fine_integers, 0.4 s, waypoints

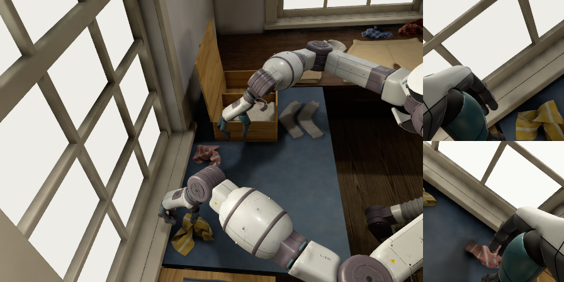R 794 -168 215, -1 0 -100, 100 5 -1, 44, tips 21 26 153, 30 90 154, 6 90 154. L 948 248 214, 0 -1 -100, -99 13 0, 44, tips 21 -26 153, 30 -90 154, 6 -91 155. Base. Camera 679 892 1156, 15 -73 -67, -99 -10 -11
79440,-16824,21476,-21620,-22650,148,4420,2138,2570,15300,2963,9041,15414,562,9019,15411,94810,24811,21430,20673,-23577,28,4422,2115,-2556,15349,2986,-8979,15446,605,-9056,15473,0,0,0

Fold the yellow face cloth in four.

79410,-16915,21472,-21617,-22647,142,4439,2150,2540,15304,2960,9061,15417,565,9026,15407,94792,24742,21472,20680,-23585,30,4467,2138,-2523,15347,2981,-9067,15443,609,-9064,15468,1283,2839,-315
